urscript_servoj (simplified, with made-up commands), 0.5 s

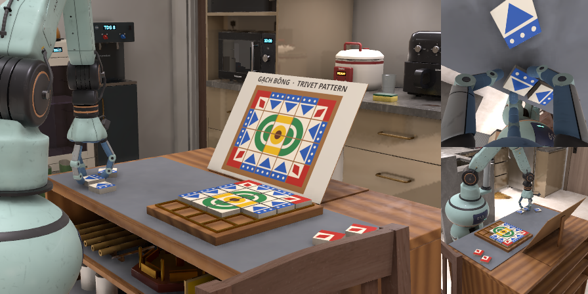R joints -46 29 122 -12 25 144, 266 300 30, -1 0 -100, 4 -100 0, 48, tips 0 -29 145, 30 15 146, -30 15 146. Torso joints 286. Base. Camera -385 -1038 418, 61 76 -21, 78 -63 0
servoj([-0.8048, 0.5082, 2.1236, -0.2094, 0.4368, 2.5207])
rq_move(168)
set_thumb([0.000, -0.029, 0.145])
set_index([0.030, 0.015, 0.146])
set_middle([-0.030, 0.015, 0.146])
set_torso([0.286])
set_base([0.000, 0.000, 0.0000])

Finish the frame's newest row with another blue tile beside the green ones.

servoj([-0.6649, 0.3347, 2.2559, -0.1472, 0.4388, 2.5641])
rq_move(200)
set_thumb([0.000, -0.026, 0.144])
set_index([0.021, 0.012, 0.144])
set_middle([-0.021, 0.012, 0.144])
